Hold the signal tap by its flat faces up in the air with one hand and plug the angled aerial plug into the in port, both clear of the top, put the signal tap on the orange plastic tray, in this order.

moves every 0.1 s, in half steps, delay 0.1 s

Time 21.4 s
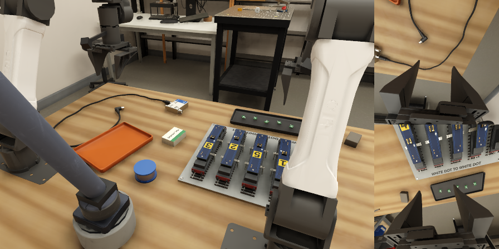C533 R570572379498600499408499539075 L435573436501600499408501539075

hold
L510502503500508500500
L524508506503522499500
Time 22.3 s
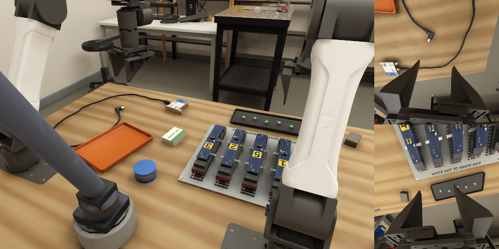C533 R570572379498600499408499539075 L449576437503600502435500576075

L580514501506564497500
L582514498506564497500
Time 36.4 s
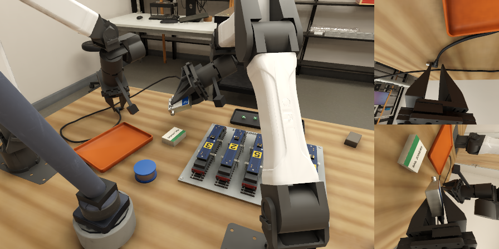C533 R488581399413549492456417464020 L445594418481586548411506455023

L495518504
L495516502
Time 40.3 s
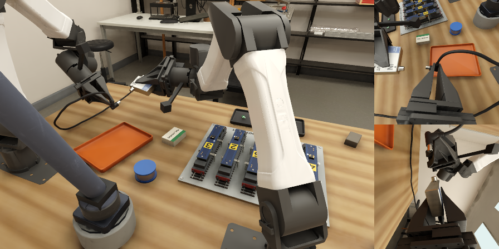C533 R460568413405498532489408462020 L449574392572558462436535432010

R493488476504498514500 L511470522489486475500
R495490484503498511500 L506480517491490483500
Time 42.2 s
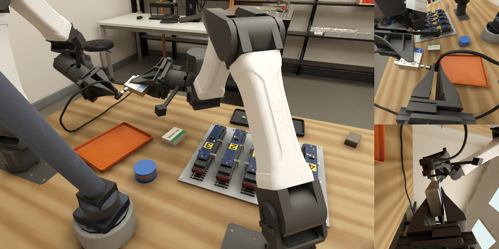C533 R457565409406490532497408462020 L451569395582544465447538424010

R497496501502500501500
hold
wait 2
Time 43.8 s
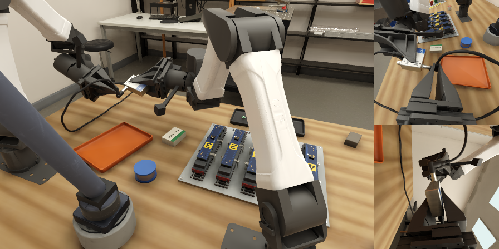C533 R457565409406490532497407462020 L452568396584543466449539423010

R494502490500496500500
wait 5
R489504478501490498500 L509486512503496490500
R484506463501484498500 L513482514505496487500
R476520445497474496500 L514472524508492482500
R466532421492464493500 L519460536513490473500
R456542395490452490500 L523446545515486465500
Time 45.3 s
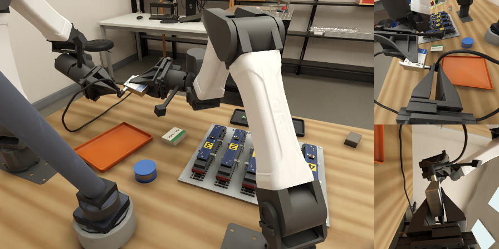C533 R456565407405490528498408461020 L453567397585540467451542424010

R434590273467396477500 L526380588535476426500
R436592270467394477500 L527378591536474424500
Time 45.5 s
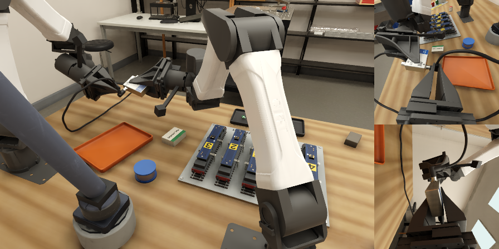C533 R456565406404490527499408461020 L453566397586540467451542424010

R438592275467396477500 L527382591534474427500
R443584299471408482500 L527396584531476437500
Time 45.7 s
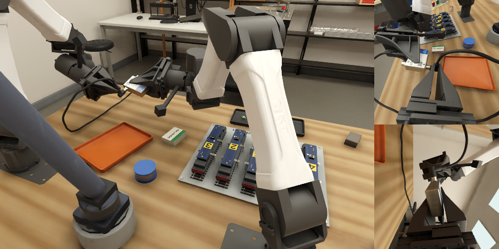C533 R456565406404490527499408461020 L453566397586539467451543424010

R447576328475422484500 L525414574525478447500
R451564358480436487500 L524430564520482456500
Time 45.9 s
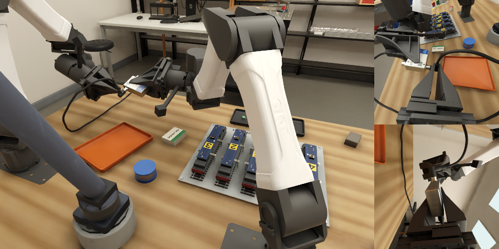C533 R456565406404490528498408461020 L453566397586539467451543424010

R455550388485448489500 L521444553516486468500
R464538413489460491500 L518456542511488476500
R471526438493472496500 L513468530507492483500
R480514459497484498500 L510478519503496490500
R488502477500492500500 L506486510500500496500
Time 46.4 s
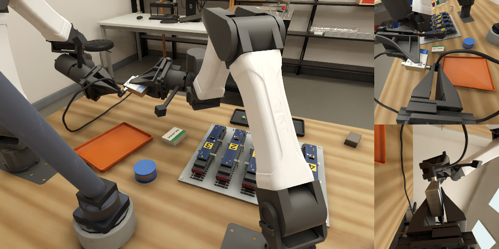C533 R457565407405491529497408461020 L453567397585541468451541423010

R489498482500492500500 L504486509499500497500
hold
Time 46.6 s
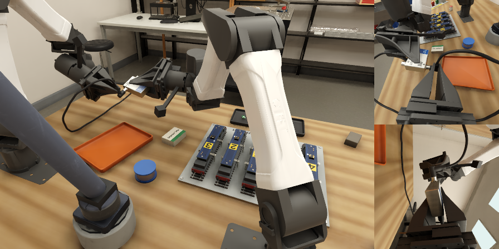C533 R457565408405491530497408461020 L453568396585542467450541423010

hold
R487498482502492501500
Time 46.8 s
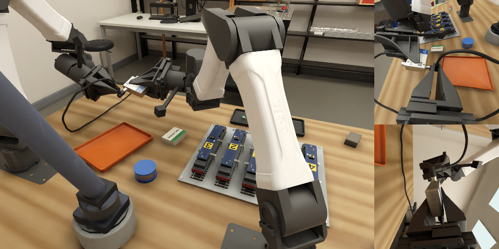C533 R457565408405491531497408461020 L453568396584542467450540423010

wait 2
R499486502505502503500 L500496500497502501500
R509476521507510504500 L494504490493504508500
R516470532508516507500 L491508483491506511500
R515468534509516508500 L490510481490508513500
R507476520509510505500 L495506488493506508500
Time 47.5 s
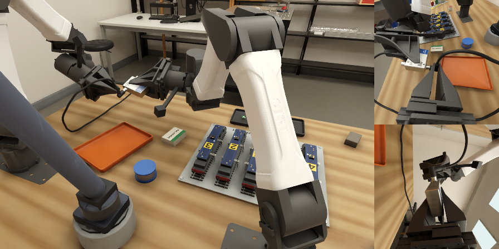C533 R458565408406491531496408462020 L453568396584542467450540423010

R498484503505500503500 L501500498497502501500
R497486501 L501500498
R499486502505500503500 L501500498
L501500498497502501500
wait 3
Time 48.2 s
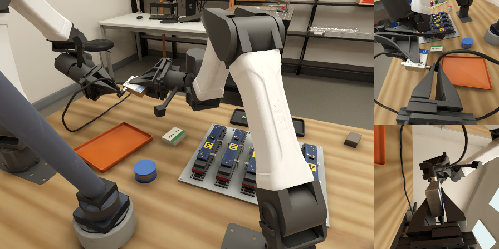C533 R457565408405490531497408462020 L453568396584542466449540423010

hold
hold
L501500498497500501521
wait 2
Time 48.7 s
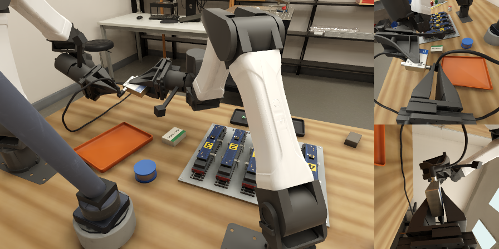C533 R457565408405490531497408462020 L453568396584542466449540423012

hold
L495496502506500501500
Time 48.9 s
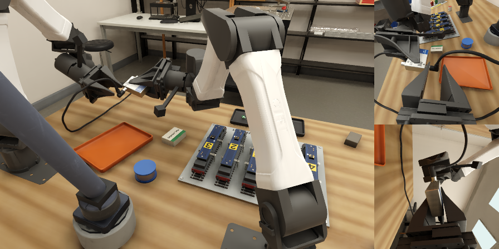C533 R457565408405490531497408462020 L453568396584542466449539423031

R501488503 L482488511519500499500
R496480511501504503500 L465476522537500500500
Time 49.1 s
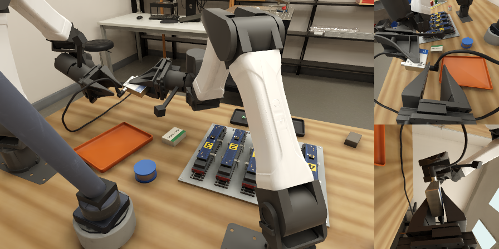C533 R457565408405490531497408462020 L452568397584543467449541424031

R485466523492508502500 L448466540550498501500
R480456544479516500500 L445460561558500503500
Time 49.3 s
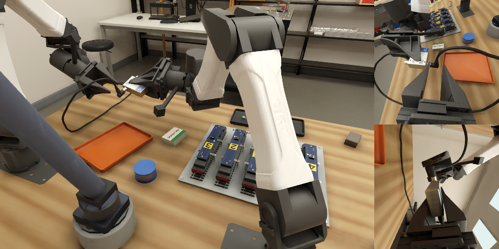C533 R457565408405491531497407462020 L449566398584545471450547427031

R473448556470524497500 L451456587557500504500
R471442560464528494500 L461450607554500505540
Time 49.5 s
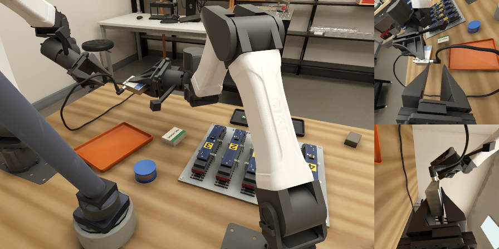C533 R456566412407495537493404471020 L444563404584550480450560437031

R474438559464530491500 L469450613547500506540
R481440551463532488500 L474456607540500506540
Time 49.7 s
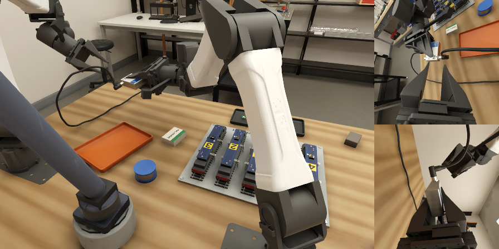C533 R453565419412509547486401492020 L440556417584554493449572453044

R488446542464534487500 L478460593534498505520
R494452527464534482500 L480466576527498506500
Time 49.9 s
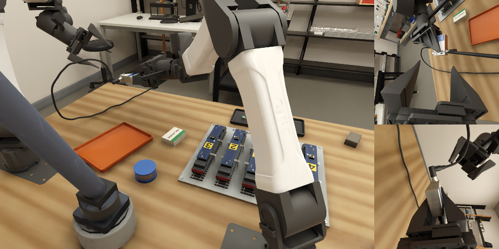C533 R452564423417519552481402505020 L438553424583556499449576461073

R502456513464532478500 L486474558520500505500
R508458493466532474500 L490486538511500504500
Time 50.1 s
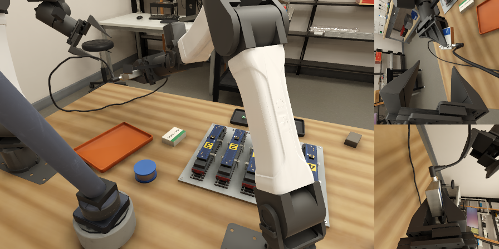C533 R452565426428538558473408527020 L437548434582556507448580470075

R514458476469532473500 L493496521505500503500
R515470449471530470500
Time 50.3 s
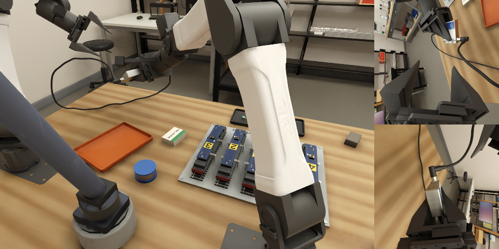C533 R453566425436551558468414540020 L436547436582556509448581473075

R516488422471528466500
R503504408480522470500
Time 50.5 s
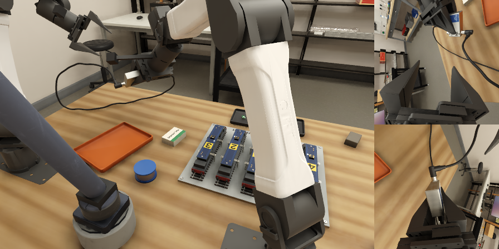C533 R456569418453570555461428558020 L436547437582556509447581474075

R482514410494516483500
R471526417501510494500
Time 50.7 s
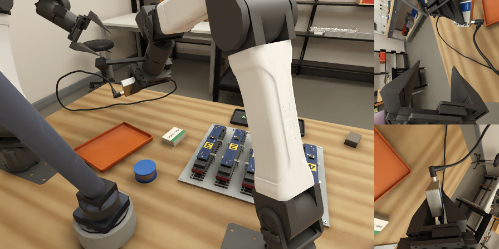C533 R456571410463577552458436565020 L436547437582556509447581474075

R472530427503506499500
R479522443503504502500
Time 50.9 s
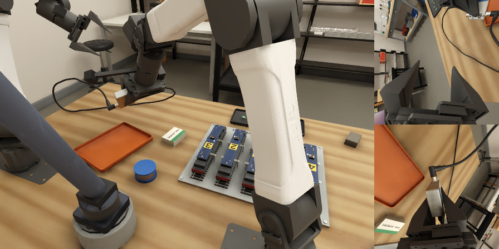C533 R453576402468580552457439567020 L436547437582556509447581474075

R485508457507504504500
R487494474
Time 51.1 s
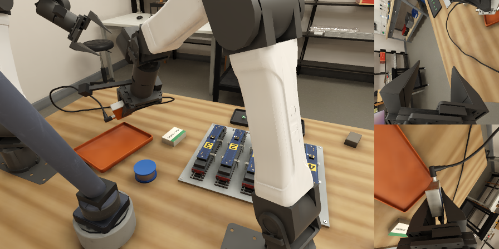C533 R452582394471581550457442569020 L436547437582556509447581474075

hold
R490474501
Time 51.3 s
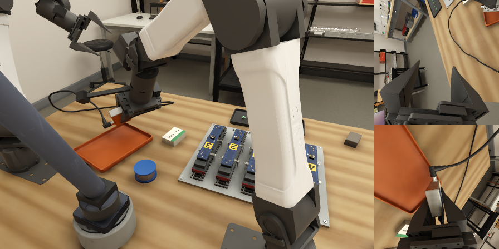C533 R452584391471581551457441568020 L436547437582556509447581474075

hold
hold
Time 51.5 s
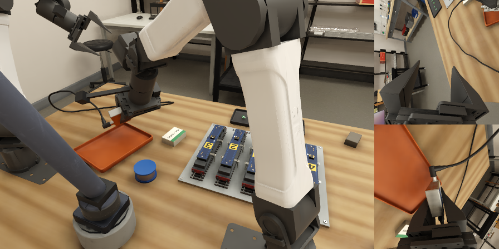C533 R451584391471581551457441568020 L436547437582556509447581474075

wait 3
R488498498504502505500
R485520489501502503500
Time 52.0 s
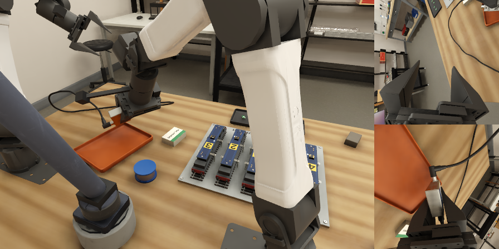C533 R451584391471581551457441568020 L436547437582556509447581474075

R487530490
R489532499501502503500
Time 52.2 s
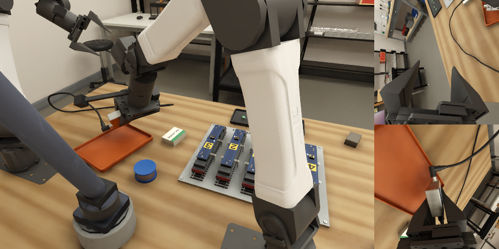C533 R451586389471581551457442569020 L436547437582556509447581474075

R495532502
R496530500
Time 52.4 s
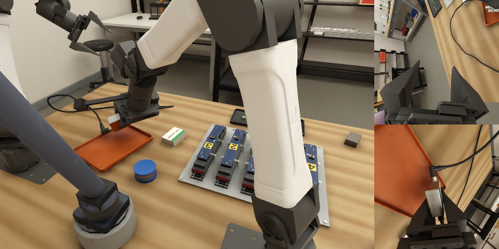C533 R450588389471581551457441569020 L436547437582556509447581474075

hold
hold
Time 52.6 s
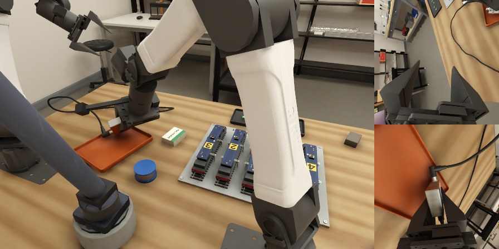C533 R450591389471581551457442569020 L436547437582556509447581474075

hold
R497506501500500500516
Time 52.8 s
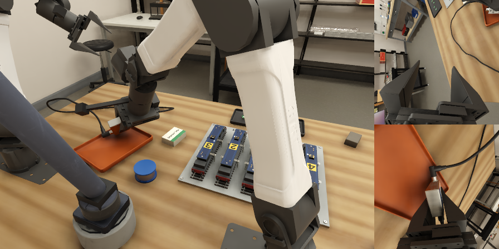C533 R450591389471581551457441569020 L436547437582556509447581474075

R499504497500500500531
R506500485499500497500
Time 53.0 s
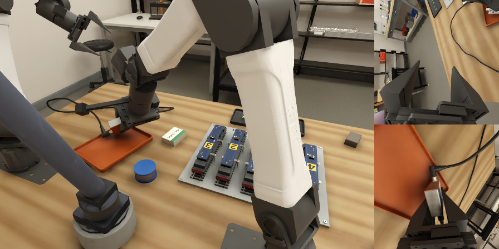C533 R450590389471581551457441569033 L436547437582556509447581474075

R515496469499502497516
R518488460
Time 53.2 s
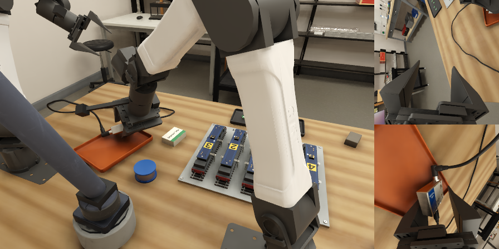C533 R450590388471581551458441569060 L436547437582556509447581474075

R520492452
R514486462500500500500
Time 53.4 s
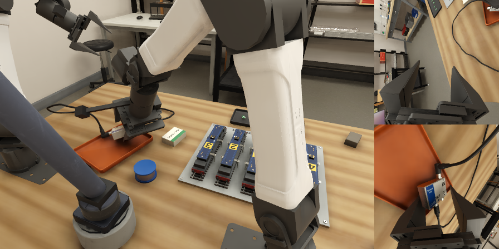C533 R452590384472582550457442569060 L436547437582556509447581474075

R512484470503500504500
R514486471
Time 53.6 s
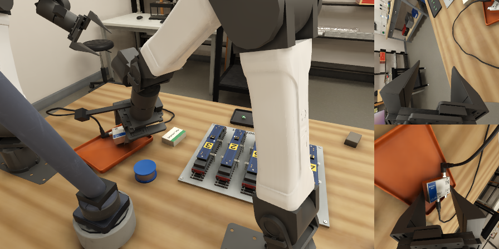C533 R454590381472582550457443569060 L436547437582556509447581474075

R516484468
R521466459502500501500
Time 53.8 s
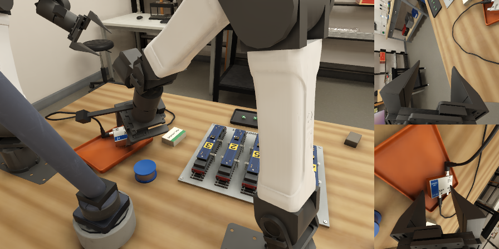C533 R455589379471582550457442569060 L436547437582556509447581474075

R527444451
R532422451
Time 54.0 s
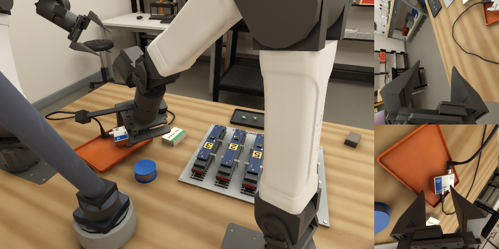C533 R457586374471581550457442569060 L436547437582556509447581474075

R532416459502502501515
R529432464
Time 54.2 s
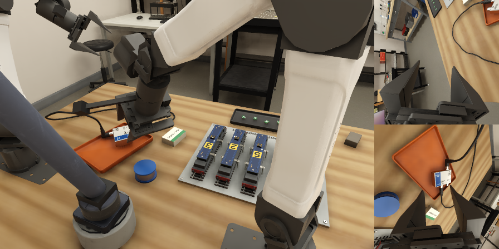C533 R460578370470581551457441569062 L436547437582556509447581474075

R519450474
R508466486
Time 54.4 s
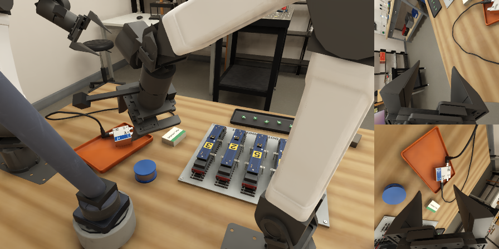C533 R463574367471582550457442569075 L436547437582556509447581474075

R502474497
hold
